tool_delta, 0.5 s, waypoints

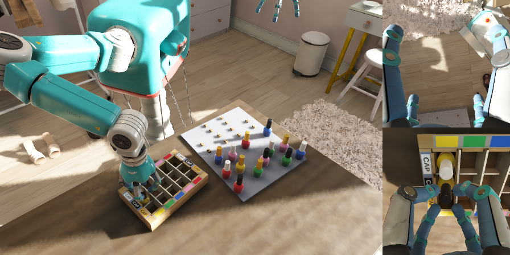R -138 607 412, 0 100 0, 100 0 0, 27, tips 0 -20 123, 21 0 123, 0 20 123, -20 0 123. L 321 390 1054, 0 100 0, -33 0 -94, 126, tips 0 73 123, 73 0 123, 0 -73 123, -73 0 123. Base. Camera 692, -1 68 73, 100 1 0

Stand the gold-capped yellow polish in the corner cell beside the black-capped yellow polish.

R541598461500500500501t500500500i500500500m500500500r499500500 L500500500 B500500500
